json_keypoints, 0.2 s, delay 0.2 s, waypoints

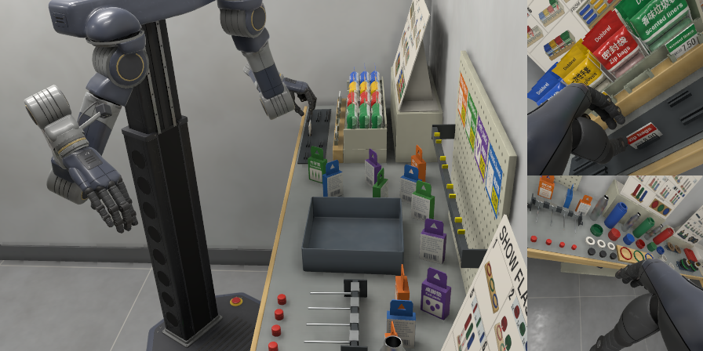R 290 -445 1109, 0 -1 -100, 100 0 0, 96, tips 15 -12 123, 21 106 124, 4 106 125, -13 107 122, -28 104 102. L -2 570 887, 25 16 -96, -81 -51 -29, 15, tips 15 -32 124, 24 -62 125, 7 -62 125, -10 -41 66, -21 -39 59. Base. Camera 1200 -979 1708, -60 64 -48, 76 64 -9
{"right": {"points": [290.0, -444.1, 1228.6, 232.1, -445.1, 1108.5, 348.1, -445.0, 1108.6], "thumb": [15.0, -12.1, 123.1], "index": [21.1, 105.7, 124.2], "middle": [4.0, 106.3, 125.3], "ring": [-12.5, 106.7, 121.6], "little": [-28.1, 104.4, 102.2]}, "left": {"points": [-31.3, 550.6, 1002.1, -16.1, 560.7, 882.2, 12.4, 578.6, 892.5], "thumb": [14.8, -31.5, 124.2], "index": [24.0, -61.6, 125.5], "middle": [6.8, -61.9, 125.2], "ring": [-9.9, -40.7, 66.2], "little": [-21.3, -38.7, 59.5]}, "base": [0.0, 0.0, 0.000]}

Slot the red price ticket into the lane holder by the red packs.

{"right": {"points": [290.6, -444.8, 1228.6, 232.3, -445.0, 1108.7, 348.3, -444.9, 1108.4], "thumb": [14.9, -12.0, 123.1]}, "left": {"points": [-22.9, 547.5, 990.2, -9.1, 557.2, 870.0, 19.6, 575.5, 880.1], "thumb": [14.9, -31.9, 124.2], "index": [24.0, -61.5, 125.5], "middle": [6.8, -61.6, 125.2], "ring": [-9.9, -40.7, 66.0], "little": [-20.8, -38.7, 57.9]}, "base": [-0.7, 0.3, 0.000]}
